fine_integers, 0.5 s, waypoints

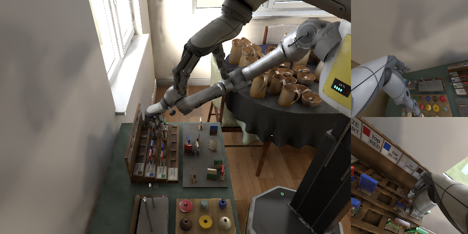R 657 -531 94, 4 -5 -100, 86 -51 6, 7, tips 16 33 134, 17 67 135, 7 46 76, -11 43 70. L 648 -89 599, 0 0 -100, -100 0 0, 104, tips 9 10 133, 25 -112 135, 6 -113 135, -11 -113 131. Base. Camera 898 335 888, -30 -71 -64, -91 41 -3
65737,-53112,9420,26814,15176,146,741,1575,3332,13386,1692,6749,13522,706,4637,7599,-1064,4303,6999,64781,-8868,59855,22217,-22211,-41,10370,877,991,13309,2492,-11246,13485,648,-11256,13531,-1139,-11326,13128,0,0,0

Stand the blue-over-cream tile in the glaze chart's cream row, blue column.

64044,-51485,13371,26388,15904,178,801,1585,3299,13387,1690,6822,13523,709,4683,8014,-1066,4308,7031,64799,-8870,59850,22215,-22208,-55,10370,877,991,13309,2492,-11247,13485,648,-11256,13531,-1139,-11326,13128,14,-10,0
